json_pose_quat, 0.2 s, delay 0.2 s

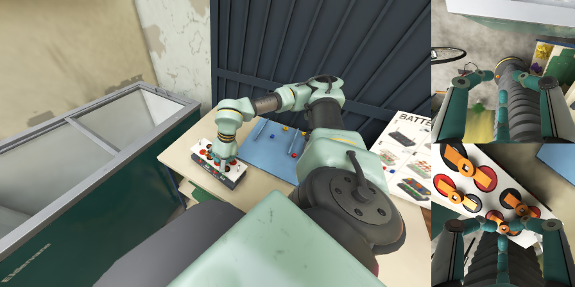R 339 -271 905, 0 8 -100, -95 -32 -3, 23, tips 0 -19 131, 17 9 131, -17 9 132. L 391 330 1064, -1 0 -100, 83 -56 -1, 39, tips 0 28 147, 24 -14 147, -24 -14 147. Base. Head -37 47. Camera 88 -48 1390, 54 -41 -73, -60 -80 0
{"right": {"position": [0.339, -0.271, 0.905], "rotation": [0.033, -0.811, 0.584, 0.021], "gripper": 0.023, "thumb": [0.000, -0.019, 0.131], "index": [0.017, 0.009, 0.131], "middle": [-0.017, 0.009, 0.132]}, "left": {"position": [0.391, 0.330, 1.064], "rotation": [0.003, -0.885, -0.466, 0.002], "gripper": 0.039, "thumb": [0.000, 0.028, 0.147], "index": [0.024, -0.014, 0.147], "middle": [-0.024, -0.014, 0.147]}, "base": [0.000, 0.000, 0.000], "head": [-0.649, 0.819]}

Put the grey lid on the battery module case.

{"right": {"position": [0.338, -0.272, 0.973], "rotation": [0.032, -0.811, 0.584, 0.021], "gripper": 0.025, "thumb": [0.000, -0.020, 0.132], "index": [0.017, 0.010, 0.132], "middle": [-0.018, 0.010, 0.132]}, "left": {"thumb": [0.000, 0.027, 0.147], "index": [0.023, -0.014, 0.146]}, "head": [-0.647, 0.818]}
